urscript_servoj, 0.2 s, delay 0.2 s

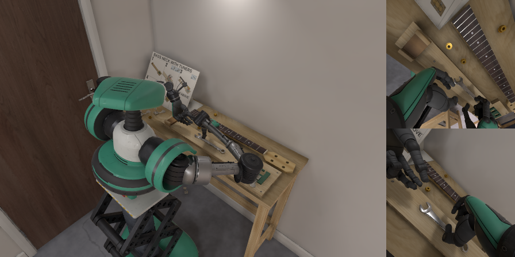R joints 78 39 -79 122 42 -82 70, 461 -29 934, 1 1 -100, 98 20 1, 17, tips 17 25 107, 17 69 107, 6 44 74, -10 40 66, -21 39 59. L joints 88 62 -85 109 110 -66 130, 460 97 968, -3 -94 -34, -1 -34 94, 25, tips 15 -27 124, 24 -67 125, 6 -67 126, -10 -40 66, -22 -39 59. Torso joints 250. Base. Camera -368 -685 1890, 56 51 -65, 68 -74 0
servoj([1.3686, 0.6869, -1.3842, 2.1298, 0.7375, -1.4361, 1.2137]) # right
rq_move(210) # right
set_thumb([0.017, 0.025, 0.107]) # right
set_index([0.017, 0.069, 0.107]) # right
set_middle([0.006, 0.044, 0.074]) # right
set_ring([-0.010, 0.040, 0.066]) # right
set_little([-0.021, 0.039, 0.059]) # right
servoj([1.5274, 1.0822, -1.4858, 1.9080, 1.9187, -1.1455, 2.2640]) # left
rq_move(189) # left
set_thumb([0.015, -0.027, 0.124]) # left
set_index([0.024, -0.067, 0.125]) # left
set_middle([0.006, -0.067, 0.126]) # left
set_ring([-0.010, -0.040, 0.066]) # left
set_little([-0.022, -0.039, 0.059]) # left
set_torso([0.250])
set_base([0.000, 0.000, 0.0000])

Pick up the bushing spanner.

servoj([1.3468, 0.6091, -1.4281, 2.0933, 0.6497, -1.5750, 1.4407]) # right
set_middle([0.006, 0.043, 0.074]) # right
servoj([1.5260, 1.0819, -1.4859, 1.9056, 1.9197, -1.1453, 2.2605]) # left
rq_move(190) # left
set_index([0.023, -0.067, 0.125]) # left
set_ring([-0.010, -0.040, 0.065]) # left
set_little([-0.021, -0.039, 0.059]) # left
